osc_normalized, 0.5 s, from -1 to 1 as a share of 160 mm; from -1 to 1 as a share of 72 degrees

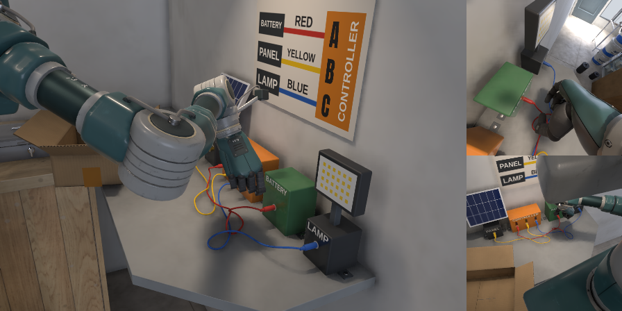R 521 -246 1020, 31 22 -93, -8 -96 -26, 13, tips 17 27 106, 17 67 108, 6 44 71, -10 41 62, -22 40 56. Base. Camera 87 -869 1410, 48 79 -38, 86 -51 3

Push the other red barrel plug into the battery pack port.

[-0.333, 0.298, 0.394, 0.000, 0.000, 0.000, 0.34, -0.004, -0.055, 0.008, -0.008, 0.050, 0.008, 0.000, 0.000, 0.000, 0.000, 0.004, 0.009, 0.001, -0.005, 0.009, 0.000, 0.000, 0.000]
